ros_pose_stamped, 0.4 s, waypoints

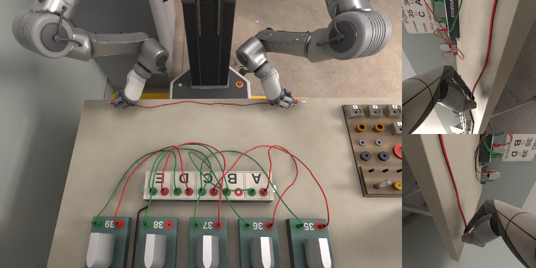R 400 -341 30, 1 -82 -57, 100 1 0, 1, tips 16 38 136, 17 64 136, 7 47 80, -11 43 71. L 402 296 29, 1 82 -58, -100 1 0, 2, tips 16 -37 136, 17 -63 137, 7 -47 80, -11 -43 71. Base. Camera 888 8 844, -40 -4 -92, -1 100 -4
right_pose: {position: {x: 0.4002, y: -0.3406, z: 0.0297}, orientation: {x: 0.625, y: 0.629, z: -0.326, w: 0.328}}
right_gripper: {position: 0.0011}
right_thumb: {thumb_x: 0.0164, thumb_y: 0.0383, thumb_z: 0.1357}
right_index: {index_x: 0.0167, index_y: 0.0642, index_z: 0.1364}
right_middle: {middle_x: 0.0070, middle_y: 0.0470, middle_z: 0.0804}
right_ring: {ring_x: -0.0107, ring_y: 0.0432, ring_z: 0.0714}
left_pose: {position: {x: 0.4020, y: 0.2958, z: 0.0291}, orientation: {x: -0.624, y: 0.632, z: 0.325, w: 0.327}}
left_gripper: {position: 0.0016}
left_thumb: {thumb_x: 0.0162, thumb_y: -0.0370, thumb_z: 0.1359}
left_index: {index_x: 0.0168, index_y: -0.0628, index_z: 0.1371}
left_middle: {middle_x: 0.0066, middle_y: -0.0470, middle_z: 0.0803}
left_ring: {ring_x: -0.0107, ring_y: -0.0429, ring_z: 0.0714}
base: {forward: 0.0000, left: 0.0000, turn_left: 0.000}

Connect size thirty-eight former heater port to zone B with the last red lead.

right_pose: {position: {x: 0.3992, y: -0.3383, z: 0.0420}, orientation: {x: 0.629, y: 0.627, z: -0.325, w: 0.324}}
right_gripper: {position: 0.0000}
right_thumb: {thumb_x: 0.0173, thumb_y: 0.0458, thumb_z: 0.1328}
right_index: {index_x: 0.0179, index_y: 0.0562, index_z: 0.1337}
right_middle: {middle_x: 0.0070, middle_y: 0.0471, middle_z: 0.0752}
right_ring: {ring_x: -0.0107, ring_y: 0.0433, ring_z: 0.0661}
left_pose: {position: {x: 0.4012, y: 0.2934, z: 0.0412}, orientation: {x: -0.627, y: 0.628, z: 0.326, w: 0.326}}
left_gripper: {position: 0.0000}
left_thumb: {thumb_x: 0.0182, thumb_y: -0.0530, thumb_z: 0.1299}
left_index: {index_x: 0.0198, index_y: -0.0468, index_z: 0.1311}
left_middle: {middle_x: 0.0066, middle_y: -0.0470, middle_z: 0.0756}
left_ring: {ring_x: -0.0108, ring_y: -0.0436, ring_z: 0.0666}
base: {forward: 0.0000, left: -0.0001, turn_left: 0.000}
